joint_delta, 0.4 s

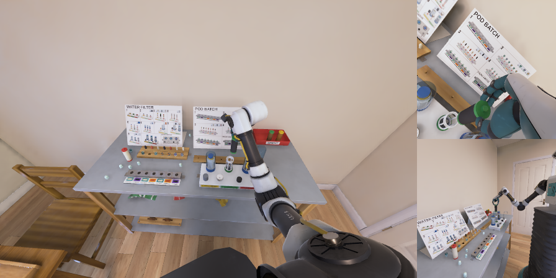R joints 31 24 109 14 -104 18, 517 -363 283, 0 0 -100, 96 -27 0, 27, tips 15 26 124, 24 68 125, 6 67 125, -10 43 56, -22 41 51. Torso joints 461. Base. Head -22 40. Camera 71 -36 723, 71 -29 -64, -38 -93 0

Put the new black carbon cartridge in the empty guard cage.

R415497559473581525485t501517495i499491498m499491497r500500500l500500500 E500500
